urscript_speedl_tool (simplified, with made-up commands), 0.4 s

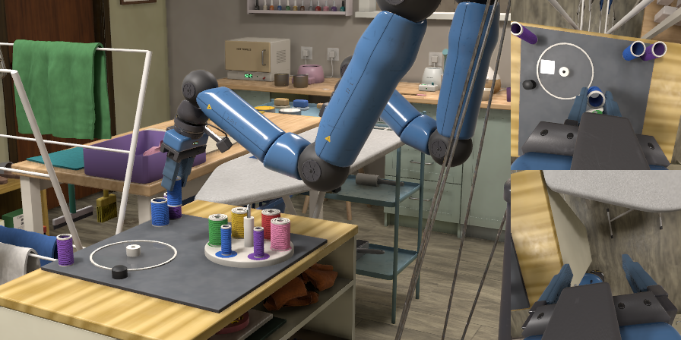R 177 460 2036, -30 94 18, 51 0 86, 94. L -181 448 1688, -29 94 20, 57 0 82, 31. Base. Camera 604, 0 24 97, 100 1 0

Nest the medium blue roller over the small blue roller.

right: speedl(in_tool([0.000, 0.000, 0.000, 0.00, 0.00, 0.00]), a=5)
right: rq_move(0)
left: speedl(in_tool([-0.212, -0.021, -0.084, -0.01, -0.01, 0.00]), a=5)
left: rq_move(179)
set_base([0.000, 0.000, 0.000])
